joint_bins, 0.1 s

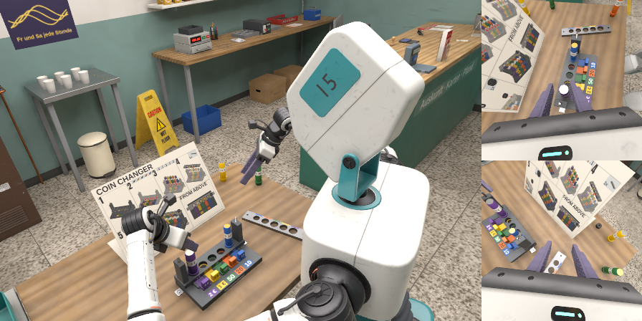R joints 100 68 -85 122 -94 71 29, 493 -228 206, 49 25 -84, 45 -89 0, 53. L joints 69 41 -54 95 -84 85 -35, 504 100 160, 6 -56 -83, -100 -10 -1, 42. Torso joints 313. Base. Camera -29 600 878, 46 -71 -53, -86 -51 -6

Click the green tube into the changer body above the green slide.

124 134 127 126 118 128 140 111 132 132 129 136 122 125 153 84 128 128 128 128
